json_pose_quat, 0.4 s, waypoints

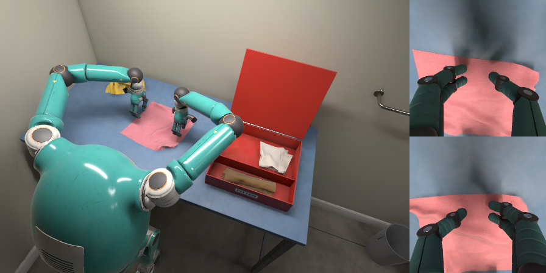R 491 -116 44, -4 1 -100, -99 12 4, 36, tips 0 -27 146, 12 26 146, -12 26 147. L 515 125 46, -4 0 -100, 99 -13 -4, 36, tips 0 27 146, 12 -26 147, -12 -26 147. Base. Camera -246 -440 1053, 59 16 -79, 35 -94 7
{"right": {"position": [0.491, -0.116, 0.044], "rotation": [0.012, 0.664, -0.747, -0.015], "gripper": 0.036, "thumb": [0.000, -0.027, 0.146], "index": [0.012, 0.026, 0.146], "middle": [-0.012, 0.026, 0.147]}, "left": {"position": [0.515, 0.125, 0.046], "rotation": [0.015, -0.752, -0.659, 0.014], "gripper": 0.036, "thumb": [0.000, 0.027, 0.146], "index": [0.012, -0.026, 0.147], "middle": [-0.012, -0.026, 0.147]}, "base": [0.000, 0.000, 0.000]}

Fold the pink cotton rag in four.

{"right": {"position": [0.491, -0.116, 0.016], "rotation": [0.011, 0.663, -0.749, -0.014], "thumb": [0.000, -0.028, 0.145], "middle": [-0.012, 0.025, 0.147]}, "left": {"position": [0.518, 0.124, 0.017], "rotation": [0.014, -0.754, -0.657, 0.013], "thumb": [0.000, 0.027, 0.145]}}
